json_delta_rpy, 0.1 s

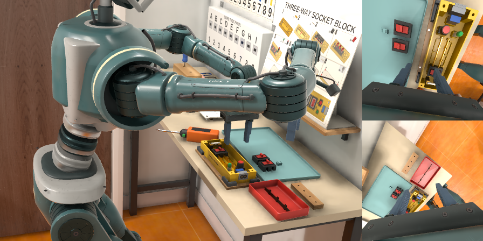R 481 -192 219, 0 0 -100, -65 -76 0, 66. L 459 68 76, 0 0 -100, -100 1 0, 56. Base. Camera -215 -1203 732, 33 86 -39, 94 -33 6

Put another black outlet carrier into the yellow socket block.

{"left": {"position": {"x": 17.7, "y": -8.9, "z": 0.3}}}
